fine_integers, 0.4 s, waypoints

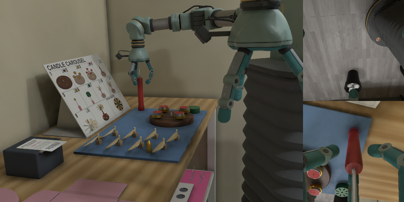R 437 -667 144, -1 0 -100, -71 -71 0, 48, tips 0 -32 146, 28 16 147, -28 16 146. L 348 288 255, 0 0 -100, 0 -100 0, 142, tips 0 82 147, 71 -41 147, -71 -41 147. Base. Camera 590 781 389, -13 -96 -23, -99 15 -4
43738,-66684,14370,29024,-12017,-109,4784,0,-3194,14602,2775,1591,14653,-2761,1584,14645,34767,28828,25500,31412,4,-38,14210,0,8201,14657,7109,-4107,14652,-7108,-4106,14653,0,0,0

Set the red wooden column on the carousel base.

43791,-66682,14266,29039,-12026,-75,3982,0,-2894,14602,2375,1391,14653,-2411,1384,14645,34720,28889,25502,31403,5,-19,14210,0,8202,14656,7109,-4107,14652,-7108,-4106,14653,-4,4,2
